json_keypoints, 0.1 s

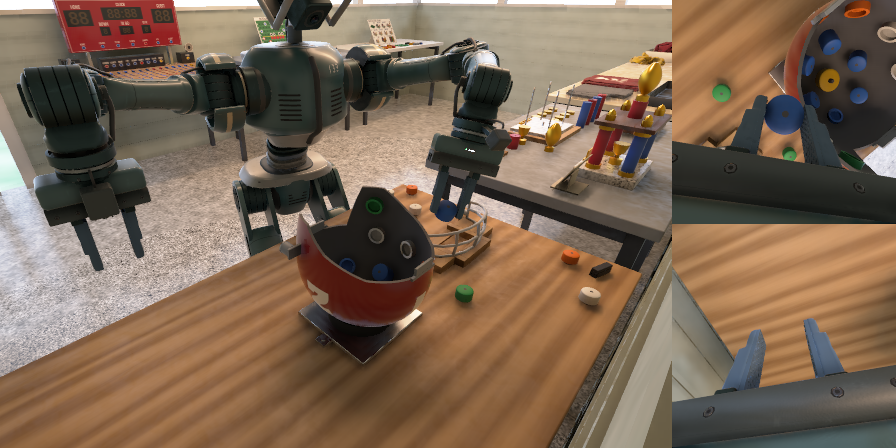R 503 -479 256, -1 -1 -100, -13 99 -1, 40. L 593 35 235, 9 -30 -95, -57 -80 20, 34. Base. Camera 1020 -420 556, -75 41 -51, 48 88 0
{"right": {"points": [503.5, -478.1, 375.8, 506.6, -508.7, 256.0, 498.7, -449.5, 255.5]}, "left": {"points": [582.2, 71.9, 348.9, 578.0, 13.9, 240.6, 608.8, 56.7, 229.8]}, "base": [0.0, 0.0, 0.000]}

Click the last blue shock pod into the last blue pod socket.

{"right": {"points": [503.5, -478.4, 375.5, 506.6, -508.9, 255.7, 498.7, -449.7, 255.4]}, "left": {"points": [572.3, 18.7, 349.2, 571.4, -23.6, 236.5, 583.1, -7.4, 232.2]}, "base": [0.2, -0.2, -0.001]}
